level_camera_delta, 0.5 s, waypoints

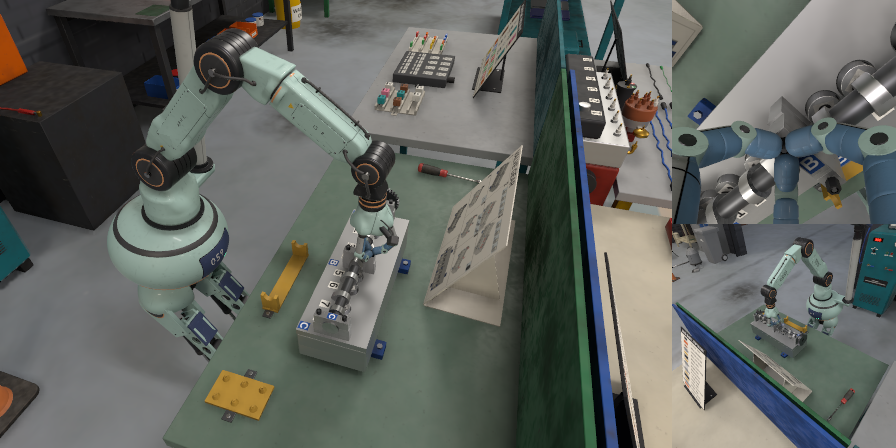R 65 768 765, 1 100 0, -100 1 8, 5, tips 0 -11 132, 11 4 133, -8 7 132. Base. Camera 945, -1 66 75, 100 2 0

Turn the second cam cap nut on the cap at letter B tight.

R500500500500501500513t500494500i505503500m493503500
